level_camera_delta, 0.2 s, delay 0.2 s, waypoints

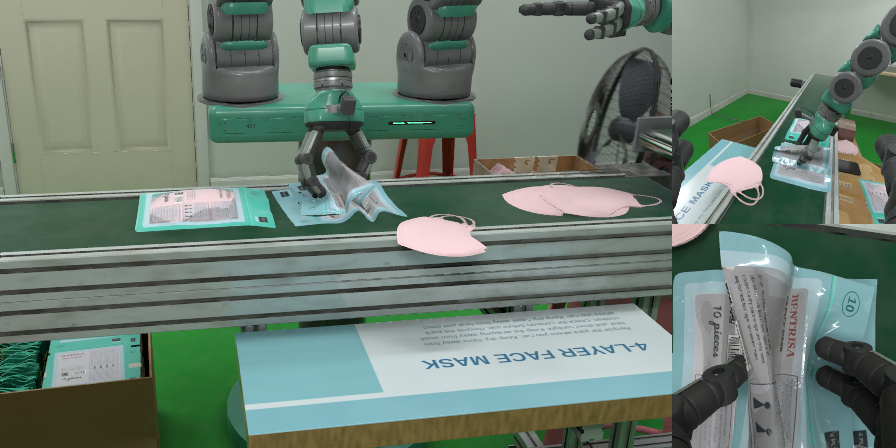R 8 381 1154, 5 94 -33, -94 -6 -33, 44, tips 0 -31 145, 12 30 147, -12 31 147. L 343 130 1229, -90 7 -43, -44 -6 90, 126, tips 0 75 145, 12 -74 147, -12 -74 147. Camera 1219, 1 36 93, 100 -2 0

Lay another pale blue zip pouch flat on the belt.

R500516500500501500502t500498500i500502500m500501500
